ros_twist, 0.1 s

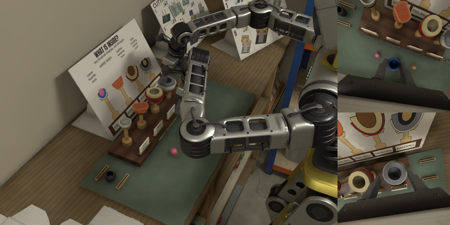R 610 -60 132, 26 0 -97, 0 -100 0, 72. L 473 115 164, 25 3 -97, 11 -99 0, 34. Base. Camera 54 1018 992, 35 -68 -65, -89 -46 0

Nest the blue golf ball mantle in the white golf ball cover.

right_twist: {linear: {x: -0.134, y: 0.124, z: 0.041}, angular: {x: 0.00, y: -0.10, z: 0.12}}
right_gripper: {position: 0.048}
left_twist: {linear: {x: 0.182, y: 0.152, z: 0.024}, angular: {x: -0.03, y: -0.02, z: 0.11}}
left_gripper: {position: 0.030}
cmd_vel: {linear: {x: 0.000, y: 0.000}, angular: {z: 0.00}}
